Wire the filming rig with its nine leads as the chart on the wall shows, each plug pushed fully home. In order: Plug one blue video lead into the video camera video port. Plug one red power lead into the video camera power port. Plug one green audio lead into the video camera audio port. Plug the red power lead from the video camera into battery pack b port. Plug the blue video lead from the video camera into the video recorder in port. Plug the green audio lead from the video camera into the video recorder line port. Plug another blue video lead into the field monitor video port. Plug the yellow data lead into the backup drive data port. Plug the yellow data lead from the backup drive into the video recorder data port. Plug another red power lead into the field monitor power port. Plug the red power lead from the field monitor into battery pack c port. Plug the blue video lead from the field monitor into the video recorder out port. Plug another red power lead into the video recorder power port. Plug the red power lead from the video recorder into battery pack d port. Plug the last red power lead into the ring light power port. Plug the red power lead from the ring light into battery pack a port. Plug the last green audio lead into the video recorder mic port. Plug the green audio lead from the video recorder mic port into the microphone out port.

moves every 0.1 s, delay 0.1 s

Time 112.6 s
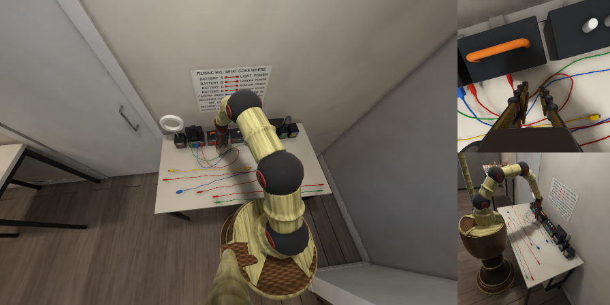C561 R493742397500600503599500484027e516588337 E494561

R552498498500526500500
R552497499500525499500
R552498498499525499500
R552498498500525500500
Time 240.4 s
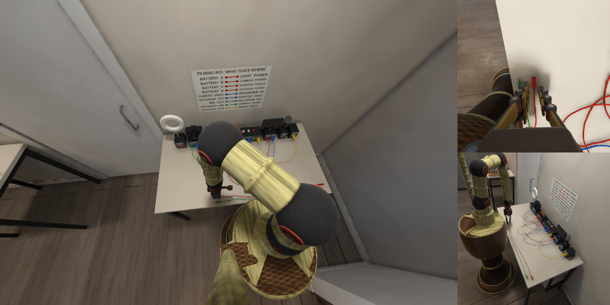C561 R482749308498600500498500600020e497577297 E494561

R502504499
R502509499
R502514500
R502516500
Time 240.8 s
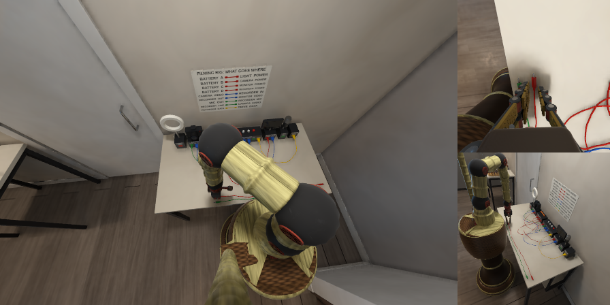C561 R482752308498600500498500600020e497579297 E494561

R502514499
R502510499
R501505499
hold
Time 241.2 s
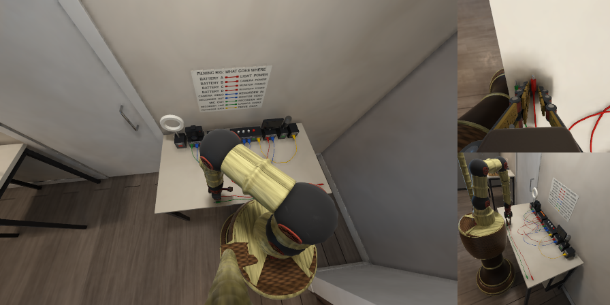C561 R483758309498600500498500600020e497585297 E494561

hold
R501499499500500500480
hold
hold
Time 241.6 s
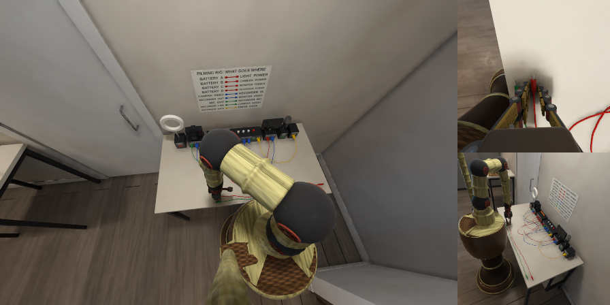C561 R483758309499600500498500600019e496586298 E494561

hold
hold
hold
hold
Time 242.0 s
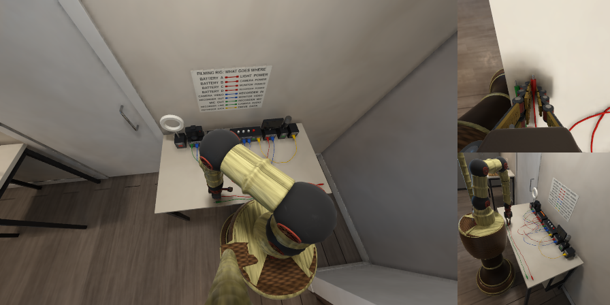C561 R483758309498600500498500600011e497586298 E494561

hold
hold
hold
R501492499
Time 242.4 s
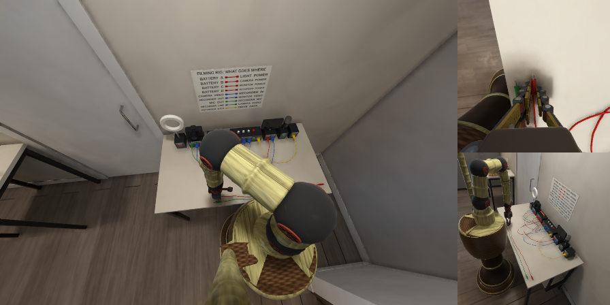C561 R483758309498600500498500600010e497586298 E494561

R500484500500501501500
R496472505500504501500
R490465511500507500500
R477469525500514500500
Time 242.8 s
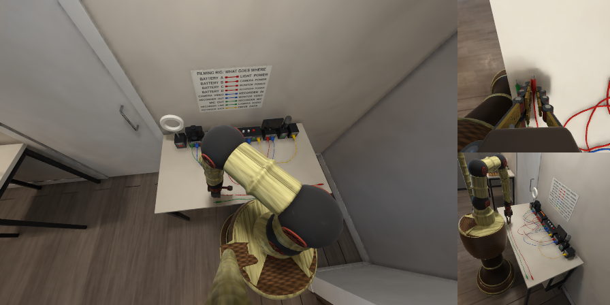C561 R481750310497600500502500600010e498580297 E494561

R466479536499521499500
R460487543499524499500
R458491544500525500500
R459494543501526501500
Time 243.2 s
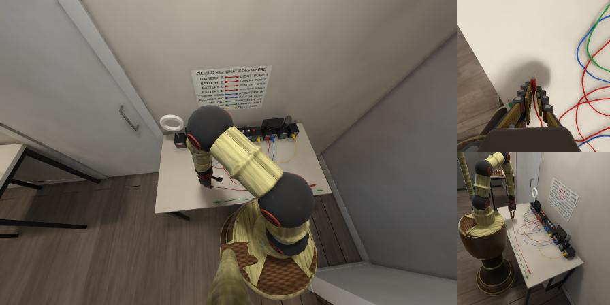C561 R467742325499600500531501595010e492572304 E494561

R460496543502526501500
R460497544502525501500
R459498544501525501500
R459498544501525501500
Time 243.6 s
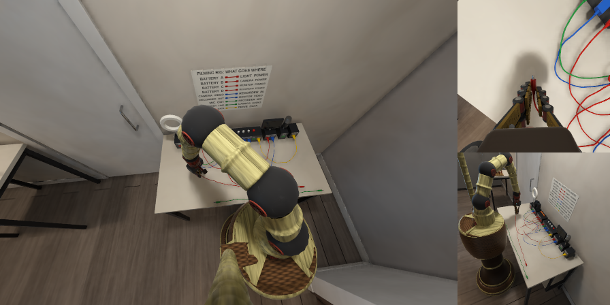C561 R449741344499600501564500577010e486577310 E494561

R459498544501525501500
R460498543501525501500
R460499542501525501500
R462499541501524501500
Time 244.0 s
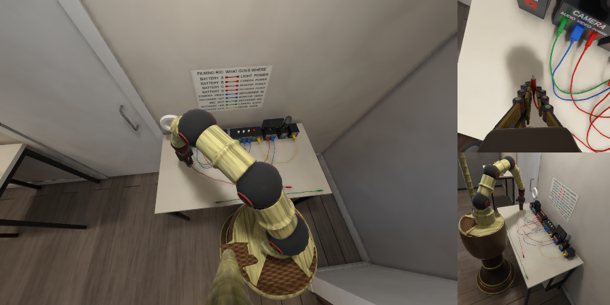C561 R432741362500600502587500548010e481587316 E494561

R463500540501523501500
R466503537502521501500
R470507534502518501500
R478513529501511502500
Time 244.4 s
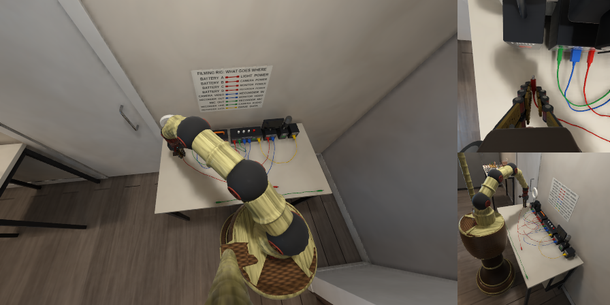C561 R417743379501600502598499518010e475602322 E494561

R486517523
R493514516501501501500
R497506511
R499500506
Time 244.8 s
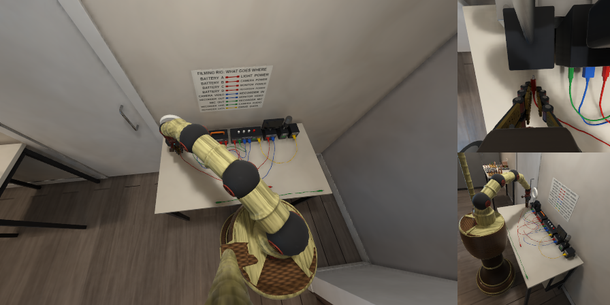C561 R411749388500600503599500510010e472616326 E494561

R501498503
hold
hold
R501499499
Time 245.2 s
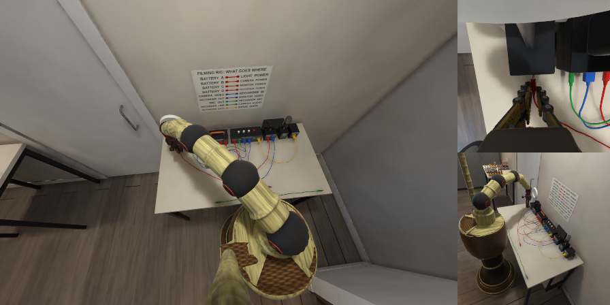C561 R411749390500600503599500511010e472618327 E494561

hold
hold
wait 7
R501497498
hold
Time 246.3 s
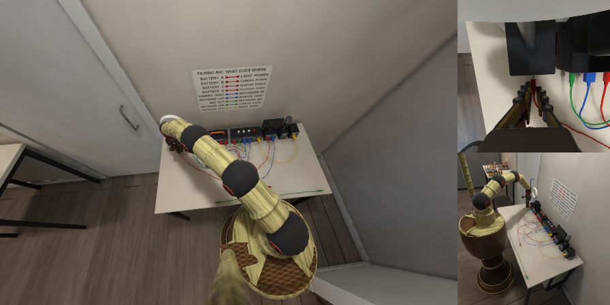C561 R410750390500600503599500511010e472619327 E494561

hold
hold
R501497500500499500500
R501497501
R501497503500499500500
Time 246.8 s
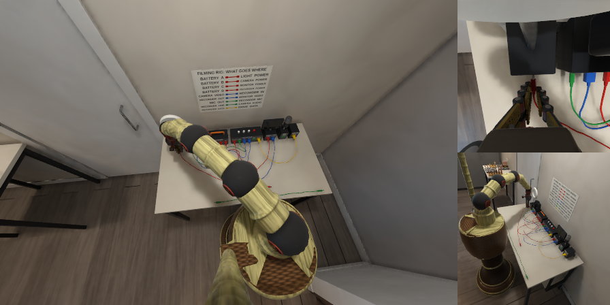C561 R410749390500600503599500512010e472619327 E494561

R501497505
R501497506
R501497506
R500495507
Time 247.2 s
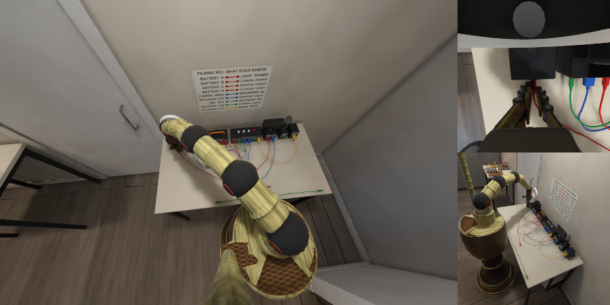C561 R410749392500600503599500512010e472620328 E494561

R500495508
R500495508
R500495507
R500495507
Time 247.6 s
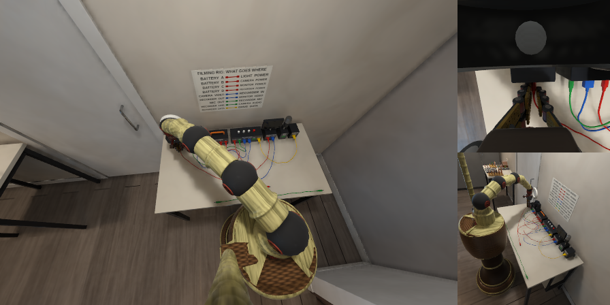C561 R410749394501600501599499512010e473623330 E494561

R500495508
hold
R500495506502500501500
R500495504
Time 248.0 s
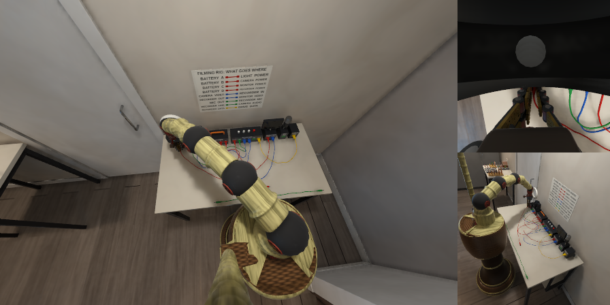C561 R410749395500600501599500512010e473624330 E494561

hold
hold
R500496501502500501510
R501498499502500501509
R501498497
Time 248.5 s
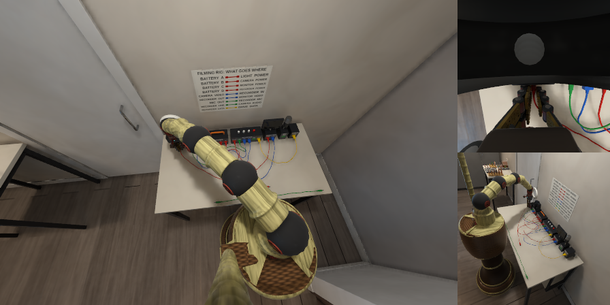C561 R410749395500600502599500513010e473623330 E494561

hold
hold
R501497497
hold
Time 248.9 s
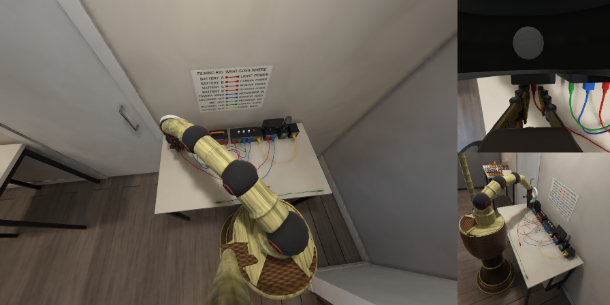C561 R410749394499600503599500513020e473622329 E494561

hold
R502498499
hold
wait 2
R502491495
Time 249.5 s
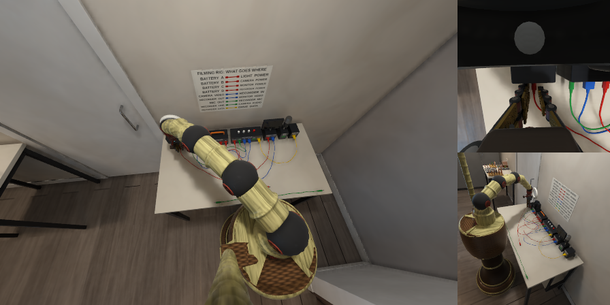C561 R410749394499600503599500513020e473621329 E494561

R506485489500501500500
R519481482500506500500
R535483477500511500500
R549486475500515500500
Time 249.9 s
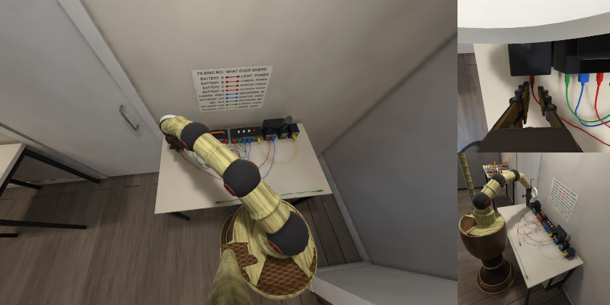C561 R413745390500600503600500509020e474613327 E494561

R557490474499518500500
R560494473499520500500
R559495474499520499500
R559496474499520499500
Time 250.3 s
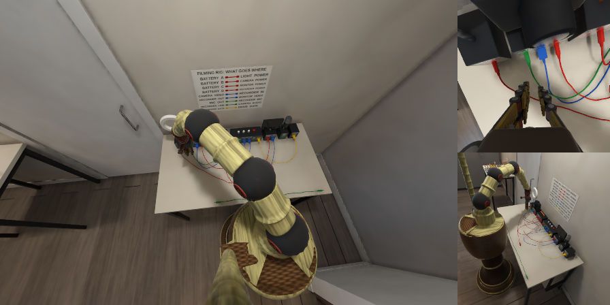C561 R435741380499600504599501484020e483594324 E494561

R560497474499520499500
R560498474499520499500
R560498474499520499500
R560498474499520499500
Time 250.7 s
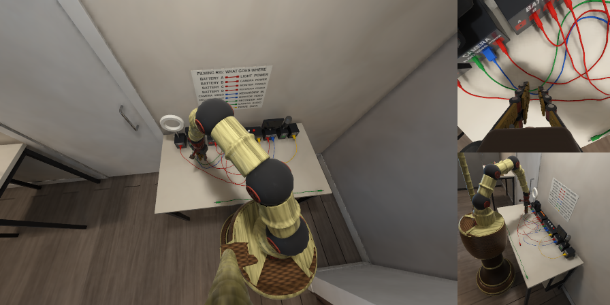C561 R459741369500600503590501456020e494583322 E494561

R560499474499520499500
R559499474500520500500
R559499474500519500500
R560498474499519499500
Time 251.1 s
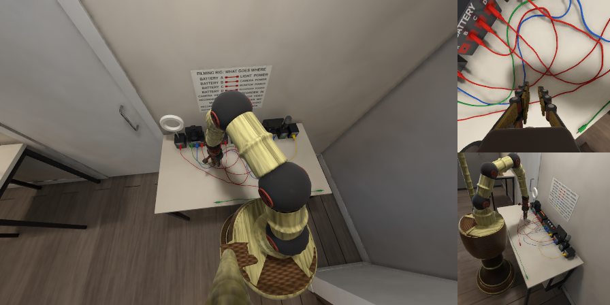C561 R484741358501600502573501432020e506575321 E494561

R560498474499520499500
R559499474500520499500
R559499474500520499500
R558499475499519499500
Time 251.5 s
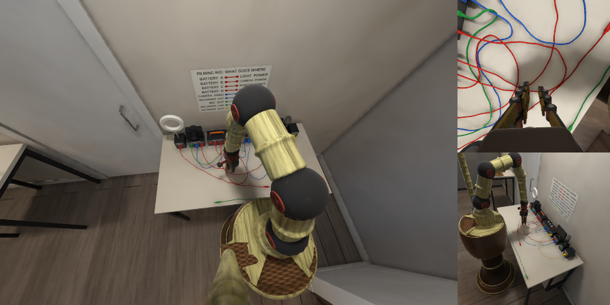C561 R508741348501600502551501414020e519571320 E494561

R557498476499519499500
R555499477500518499500
R554499477500518499500
R553499477500517499500
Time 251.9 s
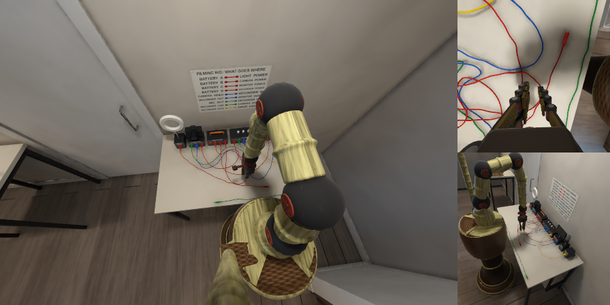C561 R532741337501600501525500403020e535569318 E494561

R552499479500516499500
R548503481500514499500
R542508483499511499500
R532514487499506499500
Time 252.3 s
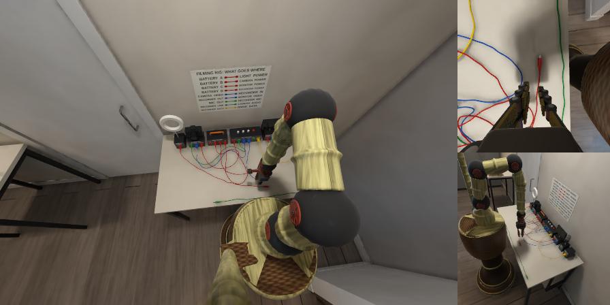C561 R552742328501600501501501400020e551570313 E494561

R522515492500502499500
R511511497
R504505500
R501502500
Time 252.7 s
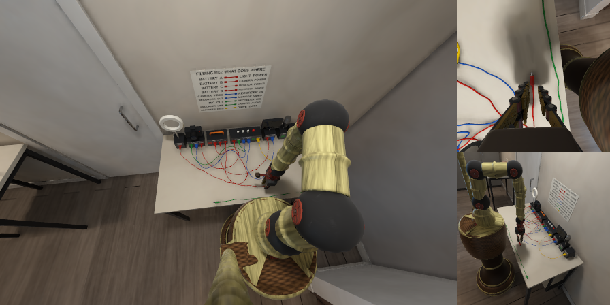C561 R562748324501600500495500400020e559576311 E494561

hold
hold
hold
R500498500
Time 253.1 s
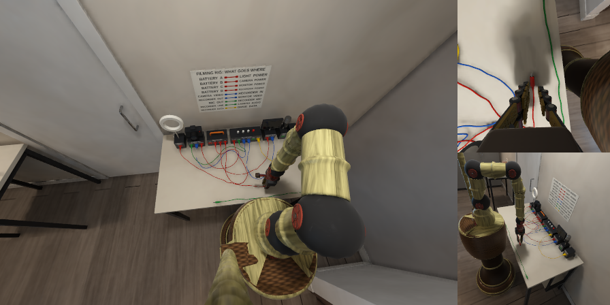C561 R563749324502600500496500400020e559577309 E494561

hold
hold
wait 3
R500499499
R499500499
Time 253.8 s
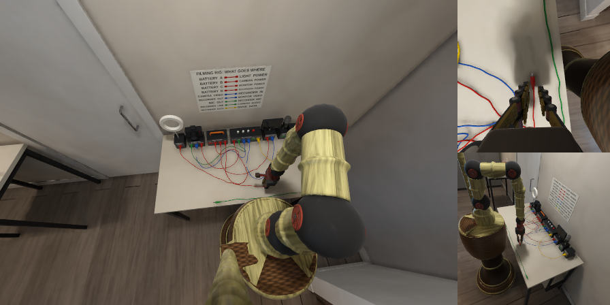C561 R562749324502600500496500400020e558577309 E494561

hold
hold
hold
R500504499500499500500
R499510499500498500500
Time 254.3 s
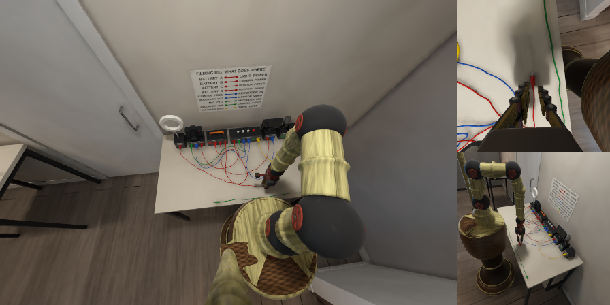C561 R562749325502600500496500400020e558577309 E494561

R499514500500498500500
R499516500500498500500
R500514499
R500510499
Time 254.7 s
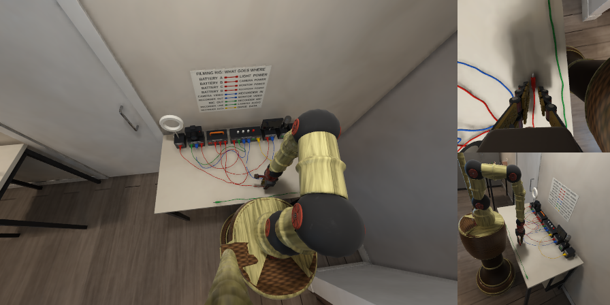C561 R562755325502600499498500400020e558583310 E494561

R501504500
hold
hold
R500499499500500500480
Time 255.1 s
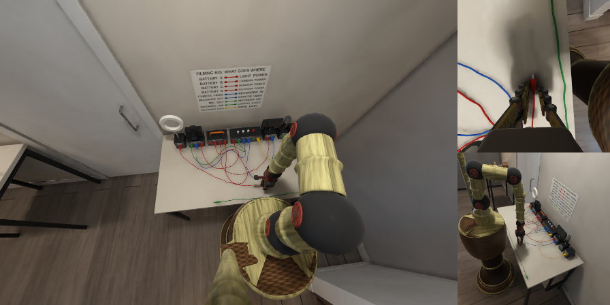C561 R562758325502600500499500400020e558586310 E494561

hold
hold
hold
hold
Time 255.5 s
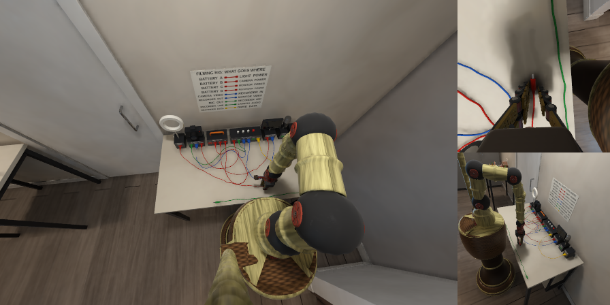C561 R562758325502600500499500400018e558586310 E494561

hold
hold
hold
hold
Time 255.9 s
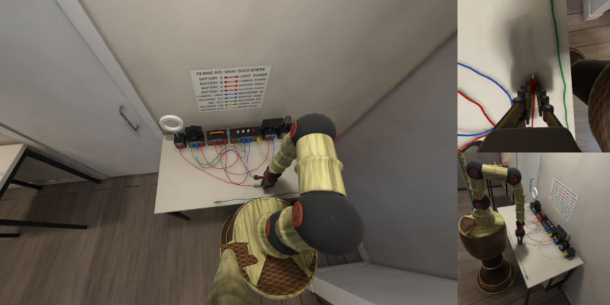C561 R562758325502600500499500400011e558586310 E494561

hold
R500491499
R499482500501499500500
R492471505501495500500
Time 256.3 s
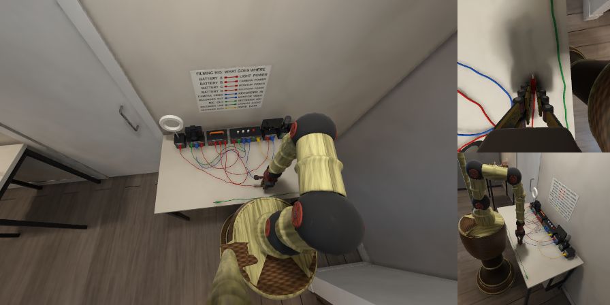C561 R562757325502600500499500400010e558585310 E494561

R482465511500490500500
R467470523499483500500
R454480531499477500500
R448489534499474500500
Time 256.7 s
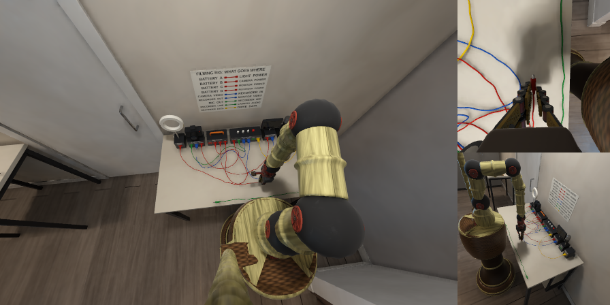C561 R554744331502600501513501401010e551573313 E494561

R447493534500473501500
R448497533500472501500
R449500533500472501500
R449501532500473501500
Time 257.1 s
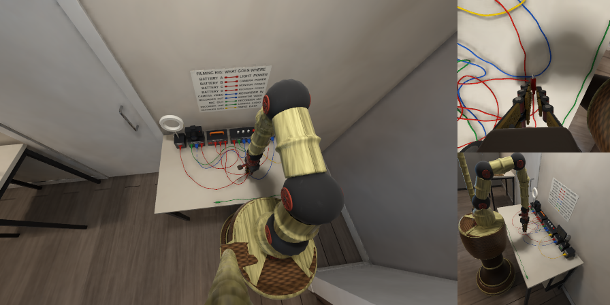C561 R533741345503600501549500413010e535569323 E494561

R448501533500473501500
R448500534500472501500
R448499535501472501500
R449499535501473501500
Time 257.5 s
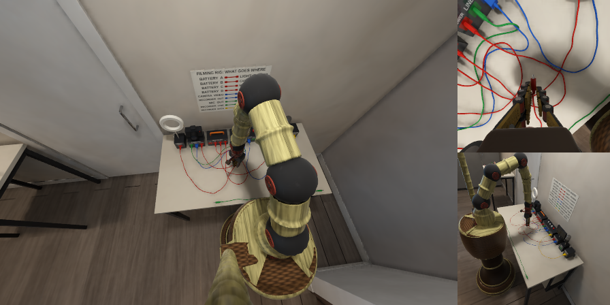C561 R512741359503600501579499439010e520571330 E494561

R449499535500473501500
R449500535500473501500
R450500534501474501500
R453501533501475501500
